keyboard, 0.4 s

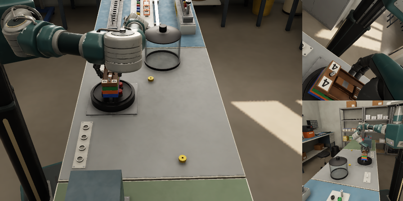R -162 699 987, 0 100 1, -100 0 -3, 53, tips 15 11 125, 23 79 125, 6 79 125, -10 43 56, -22 41 51. Base. Camera 832, 0 65 76, 100 0 0

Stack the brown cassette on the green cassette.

> f3 z2 thumb -2 -23 3 index 1 13 2 middle 0 12 3
